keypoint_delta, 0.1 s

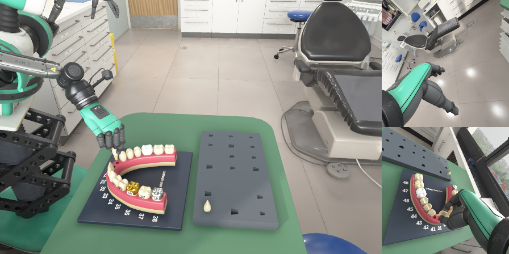R -212 476 617, 0 100 -1, 82 -1 -57, 3, tips 15 34 124, 16 59 126, 6 45 63, -10 43 56, -22 42 51. L -430 306 1479, 0 100 0, -98 0 -22, 96, tips 15 12 123, 21 -106 124, 4 -106 125, -13 -107 122, -28 -104 102. Base. Camera 584, 0 55 84, 100 1 0

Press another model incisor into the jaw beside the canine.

R500503500504501497497501502t502518493i503482493r500500500l500500500 L500500500 B500500500
